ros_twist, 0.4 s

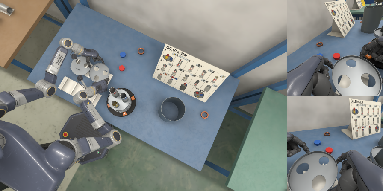R 479 -55 89, 35 35 -87, 71 -70 0, 54, tips 14 -1 124, 15 94 125, 6 44 74, -10 40 66, -22 39 60. L 563 32 89, -34 -36 -87, -72 69 0, 53, tips 11 -1 124, 13 -93 125, 7 -44 67, -10 -41 60, -21 -40 54. Base. Camera 331 -448 1260, 16 8 -98, 47 -88 1

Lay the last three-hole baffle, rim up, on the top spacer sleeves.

right_twist: {linear: {x: 0.001, y: -0.028, z: 0.220}, angular: {x: 0.00, y: 0.00, z: -0.01}}
right_gripper: {position: 0.039}
right_thumb: {thumb_x: 0.001, thumb_y: 0.003, thumb_z: 0.000}
right_index: {index_x: -0.001, index_y: -0.003, index_z: 0.000}
right_middle: {middle_x: 0.000, middle_y: 0.000, middle_z: 0.000}
right_ring: {ring_x: 0.000, ring_y: 0.000, ring_z: 0.000}
right_little: {little_x: 0.000, little_y: 0.000, little_z: 0.000}
left_twist: {linear: {x: 0.001, y: -0.026, z: 0.218}, angular: {x: 0.00, y: 0.00, z: 0.00}}
left_gripper: {position: 0.037}
left_thumb: {thumb_x: -0.001, thumb_y: 0.004, thumb_z: 0.000}
left_index: {index_x: -0.003, index_y: -0.006, index_z: 0.000}
left_middle: {middle_x: 0.000, middle_y: -0.002, middle_z: -0.008}
left_ring: {ring_x: 0.002, ring_y: -0.002, ring_z: -0.005}
left_little: {little_x: -0.001, little_y: -0.003, little_z: -0.005}
cmd_vel: {linear: {x: 0.000, y: 0.000}, angular: {z: 0.000}}
